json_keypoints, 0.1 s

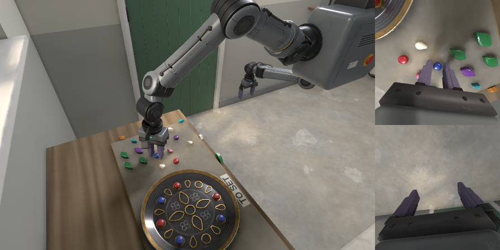R 528 -81 577, 0 0 -100, 0 100 0, 94. L 77 767 810, 0 0 -100, 72 70 0, 28. Base. Camera -474 922 1410, 68 -36 -64, -47 -88 -1
{"right": {"points": [528.5, -81.1, 697.0, 528.5, -138.1, 577.0, 528.5, -24.1, 577.0]}, "left": {"points": [77.2, 766.7, 930.1, 94.5, 783.7, 810.2, 59.9, 750.1, 810.1]}, "base": [0.0, 0.0, 0.000]}

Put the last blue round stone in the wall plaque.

{"left": {"points": [77.4, 766.6, 930.2, 90.6, 779.7, 810.2, 63.8, 753.7, 810.2]}, "base": [0.1, -0.1, 0.000]}
